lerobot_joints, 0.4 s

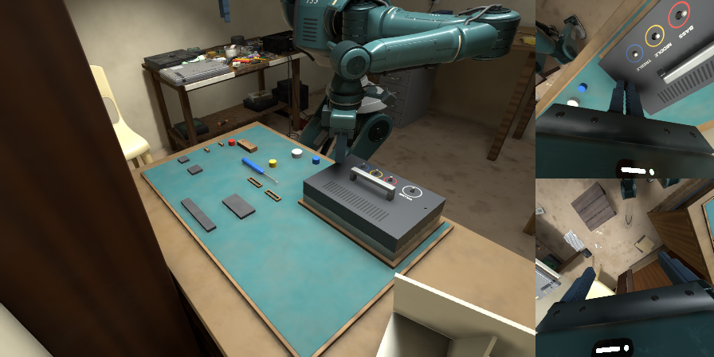R joints 139 52 -109 114 -55 97 -121, 357 -215 307, 0 0 -100, 0 100 0, 110. L joints 87 119 -89 123 -90 87 155, 220 509 100, 1 0 -100, 49 87 1, 6. Torso joints 359. Base. Camera 501 1058 477, -16 -80 -58, -97 24 -6
{"right_j1.pos": 139.0, "right_j2.pos": 51.7, "right_j3.pos": -109.2, "right_j4.pos": 113.7, "right_j5.pos": -55.2, "right_j6.pos": 97.2, "right_j7.pos": -120.9, "right_grip.pos": 100, "left_j1.pos": 86.9, "left_j2.pos": 119.1, "left_j3.pos": -89.4, "left_j4.pos": 123.2, "left_j5.pos": -90.2, "left_j6.pos": 86.9, "left_j7.pos": 154.6, "left_grip.pos": 5, "t1.pos": 359.0, "forward.pos": 0.0, "left.pos": 0.0, "turn_left.pos": 0.0}

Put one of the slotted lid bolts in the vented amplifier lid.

{"right_j1.pos": 139.0, "right_j2.pos": 51.7, "right_j3.pos": -109.2, "right_j4.pos": 113.7, "right_j5.pos": -55.2, "right_j6.pos": 97.2, "right_j7.pos": -120.9, "right_grip.pos": 100, "left_j1.pos": 86.5, "left_j2.pos": 119.2, "left_j3.pos": -90.6, "left_j4.pos": 123.2, "left_j5.pos": -90.9, "left_j6.pos": 85.4, "left_j7.pos": 154.5, "left_grip.pos": 0, "t1.pos": 359.0, "forward.pos": 0.1, "left.pos": 0.0, "turn_left.pos": 0.0}
